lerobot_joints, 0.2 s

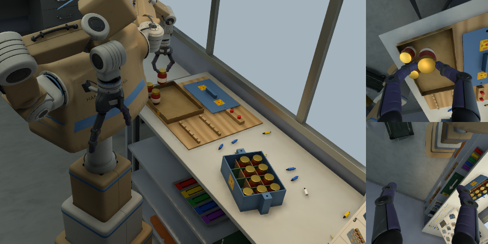R joints 153 31 -104 118 -84 56 83, 265 -221 510, 0 0 -100, 0 100 0, 126, tips 0 -74 146, 0 74 147. L joints 75 138 -124 78 -48 19 -96, -173 672 161, -1 1 -100, 64 77 0, 34, tips 0 25 146, 0 -25 146. Torso joints 650. Base. Camera 868 -888 1222, -40 70 -59, 84 54 7
{"right_j1.pos": 152.6, "right_j2.pos": 31.1, "right_j3.pos": -104.3, "right_j4.pos": 117.6, "right_j5.pos": -83.9, "right_j6.pos": 55.7, "right_j7.pos": 82.7, "right_grip.pos": 100, "right_thumb_x.pos": 0.0, "right_thumb_y.pos": -74.4, "right_thumb_z.pos": 146.1, "right_index_x.pos": 0.0, "right_index_y.pos": 73.6, "right_index_z.pos": 146.7, "left_j1.pos": 75.0, "left_j2.pos": 137.7, "left_j3.pos": -124.1, "left_j4.pos": 78.0, "left_j5.pos": -47.8, "left_j6.pos": 18.7, "left_j7.pos": -95.6, "left_grip.pos": 27, "left_thumb_x.pos": 0.0, "left_thumb_y.pos": 24.8, "left_thumb_z.pos": 145.6, "left_index_x.pos": 0.0, "left_index_y.pos": -25.4, "left_index_z.pos": 146.1, "t1.pos": 649.8, "forward.pos": 0.0, "left.pos": 0.0, "turn_left.pos": 0.0}

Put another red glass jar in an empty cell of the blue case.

{"right_j1.pos": 152.7, "right_j2.pos": 30.9, "right_j3.pos": -104.3, "right_j4.pos": 117.3, "right_j5.pos": -84.0, "right_j6.pos": 55.9, "right_j7.pos": 82.5, "right_grip.pos": 100, "right_thumb_x.pos": 0.0, "right_thumb_y.pos": -74.4, "right_thumb_z.pos": 146.1, "right_index_x.pos": 0.0, "right_index_y.pos": 73.6, "right_index_z.pos": 146.8, "left_j1.pos": 71.1, "left_j2.pos": 141.6, "left_j3.pos": -114.7, "left_j4.pos": 92.0, "left_j5.pos": -52.8, "left_j6.pos": 13.5, "left_j7.pos": -83.8, "left_grip.pos": 15, "left_thumb_x.pos": 0.0, "left_thumb_y.pos": 8.9, "left_thumb_z.pos": 139.9, "left_index_x.pos": 0.0, "left_index_y.pos": -1.1, "left_index_z.pos": 137.4, "t1.pos": 648.9, "forward.pos": -0.1, "left.pos": 0.1, "turn_left.pos": 0.0}
